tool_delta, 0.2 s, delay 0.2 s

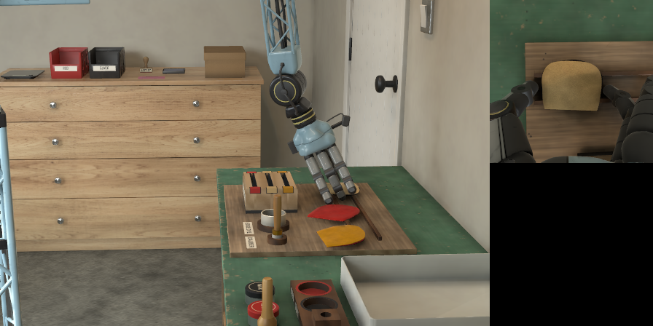R 232 534 1857, 45 89 -1, -2 0 -100, 116, tips 0 -71 176, 30 123 159, 0 68 178, -30 123 159. Camera 569, 0 25 97, 100 0 0

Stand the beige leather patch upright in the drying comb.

R498500502500499500481t500507500i500502498m500494500r500502498
